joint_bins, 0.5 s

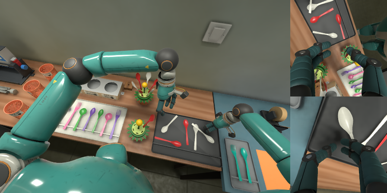R joints 72 88 -74 94 104 -69 -107, 448 -421 883, 0 14 -99, -59 80 11, 9, tips 0 -13 145, 12 13 146, -12 13 146. L joints 113 21 -65 77 -69 91 -120, 387 -138 1091, -18 -20 -96, -92 39 9, 35, tips 0 27 146, 12 -26 147, -12 -26 147. Torso joints 470. Base. Camera 105 -93 1588, 54 10 -84, 25 -97 5

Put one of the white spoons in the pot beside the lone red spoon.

131 131 128 163 100 120 108 61 128 127 128 128 128 128 128 129 128 116 134 131 115 140 106 166 72 128 128 128 128 128 128 128 128 128 128 128 128 128
